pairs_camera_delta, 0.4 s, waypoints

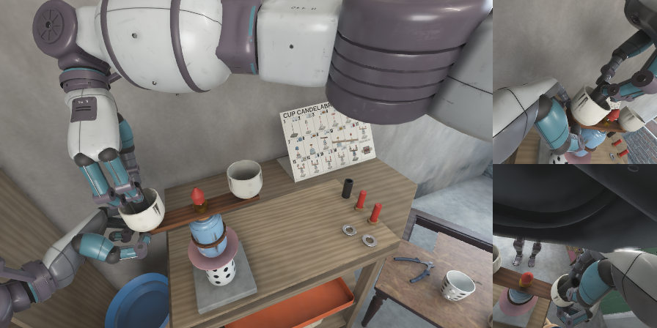R -207 42 396, 10 80 60, 16 58 -80, 20, tips 22 36 153, 34 77 155, 9 76 154. L -198 133 464, 91 4 42, 33 54 -77, 19, tips 24 -30 134, 25 -84 135, 9 -55 78. Camera 652, -10 -80 -59

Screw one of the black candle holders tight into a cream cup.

R: position x=+1 y=+3 z=+3 rotation rx=-0.1 ry=+0.0 rz=+0.1 grip=-15 thumb thumb_x=+1 thumb_y=+14 thumb_z=-4 index index_x=-1 index_y=-8 index_z=-2 middle middle_x=+0 middle_y=-6 middle_z=-2 | L: position x=+0 y=+0 z=+0 rotation rx=+0.1 ry=+0.0 rz=+0.0 grip=-15 thumb thumb_x=+0 thumb_y=-10 thumb_z=-3 index index_x=+2 index_y=+11 index_z=-4 middle middle_x=+0 middle_y=+0 middle_z=+0
